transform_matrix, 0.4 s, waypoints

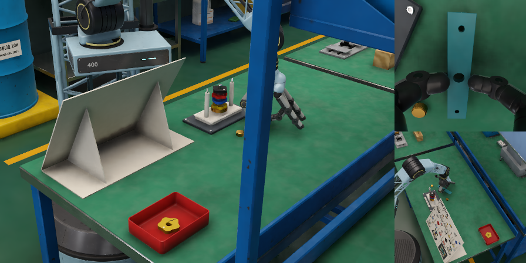R 561 430 878, 1 2 -100, 55 83 2, 22, tips 0 -25 158, 30 117 164, 0 20 161, -30 115 165. Base. Camera 1905 -309 1640, -83 31 -47, 34 94 2
matrix: -0.832 0.554 0.015 0.561 0.554 0.832 0.017 0.430 -0.003 0.023 -1.000 0.878; gripper: 0.022; thumb: 0.000 -0.025 0.158; index: 0.030 0.117 0.164; middle: 0.000 0.020 0.161; ring: -0.030 0.115 0.165
base: 0.000 0.000 0.000

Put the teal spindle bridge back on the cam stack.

matrix: -0.683 0.730 0.022 0.541 0.730 0.683 0.015 0.404 -0.004 0.026 -1.000 0.958; gripper: 0.007; thumb: 0.000 -0.017 0.154; index: 0.030 0.116 0.164; middle: 0.000 0.008 0.155; ring: -0.030 0.117 0.164
